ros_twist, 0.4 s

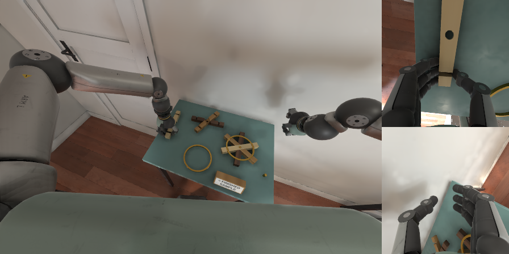R 506 -440 162, 64 -30 -71, -77 -20 -61, 30, tips 0 -25 145, 23 23 146, 0 23 147, -23 23 147. L 505 147 22, 0 1 -100, -22 -98 -1, 23, tips 0 21 145, 23 -19 147, 0 -20 147, -23 -20 147. Base. Camera 126 2 636, 57 3 -82, 5 -100 0

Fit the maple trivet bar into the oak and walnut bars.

right_twist: {linear: {x: 0.001, y: 0.000, z: 0.000}, angular: {x: 0.00, y: 0.00, z: 0.00}}
right_gripper: {position: 0.030}
right_thumb: {thumb_x: 0.000, thumb_y: 0.000, thumb_z: 0.000}
right_index: {index_x: 0.000, index_y: 0.000, index_z: 0.000}
right_middle: {middle_x: 0.000, middle_y: 0.000, middle_z: 0.000}
right_ring: {ring_x: 0.000, ring_y: 0.000, ring_z: 0.000}
left_twist: {linear: {x: 0.000, y: -0.012, z: 0.081}, angular: {x: -0.01, y: 0.00, z: 0.02}}
left_gripper: {position: 0.005}
left_thumb: {thumb_x: 0.000, thumb_y: -0.038, thumb_z: -0.019}
left_index: {index_x: 0.000, index_y: 0.023, index_z: -0.009}
left_middle: {middle_x: 0.000, middle_y: 0.023, middle_z: -0.009}
left_ring: {ring_x: 0.000, ring_y: 0.023, ring_z: -0.009}
cmd_vel: {linear: {x: 0.000, y: 0.000}, angular: {z: 0.000}}
